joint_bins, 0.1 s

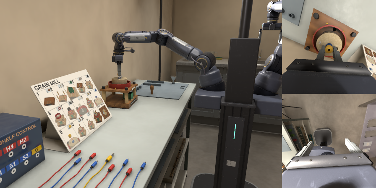R joints -7 9 16 84 -21 95 23, 402 -189 399, 0 0 -100, 0 -100 0, 110. L joints 76 45 -79 60 60 90 159, -103 722 203, 0 1 -100, -91 -42 0, 26. Torso joints 590. Base. Camera -1453 73 474, 90 33 -27, 35 -94 0

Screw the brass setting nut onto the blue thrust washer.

128 128 128 128 128 128 128 255 128 128 128 128 128 127 128 31 128 128 128 128
